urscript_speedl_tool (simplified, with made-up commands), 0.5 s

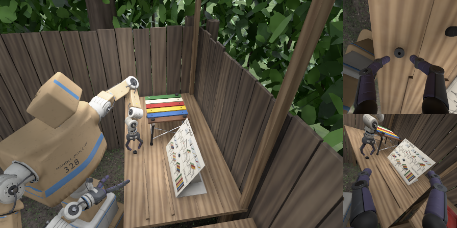R -255 859 622, 55 22 81, 81 -39 -44, 126, tips 0 -74 146, 0 74 147. L -251 1098 1063, 0 100 0, 95 0 30, 45, tips 0 31 146, 0 -30 147. Base. Camera 1151, 1 60 80, 100 -1 0

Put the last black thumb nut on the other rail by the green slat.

right: speedl(in_tool([0.000, 0.000, 0.000, 0.00, 0.00, 0.00]), a=5)
right: rq_move(0)
right: set_thumb([0.000, 0.000, 0.000])
right: set_index([0.000, 0.000, 0.000])
left: speedl(in_tool([0.000, 0.002, 0.060, 0.00, 0.00, 0.00]), a=5)
left: rq_move(164)
left: set_thumb([0.000, 0.000, 0.000])
left: set_index([0.000, 0.000, 0.000])
set_base([0.000, 0.000, 0.000])
